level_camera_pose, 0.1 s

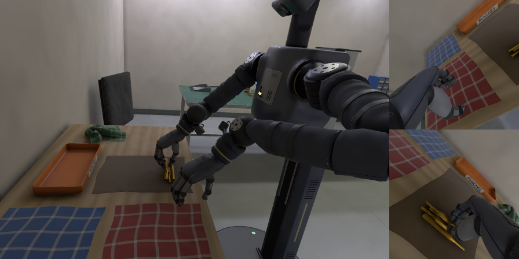R -64 446 774, 0 100 0, -96 0 -29, 8, tips 16 34 124, 22 58 125, 5 56 125, -12 52 121, -28 54 109. L 32 387 516, 0 100 0, 99 0 16, 52, tips 15 -14 124, 21 -81 125, 4 -81 125, -12 -81 122, -27 -83 109. Base. Camera 1279, 3 36 93, 100 -9 0
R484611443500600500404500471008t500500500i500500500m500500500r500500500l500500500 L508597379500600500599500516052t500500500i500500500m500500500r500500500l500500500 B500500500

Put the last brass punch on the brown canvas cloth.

R484612443500600500405500470000t499521492i498489495m500495498r501496498 Li500501499
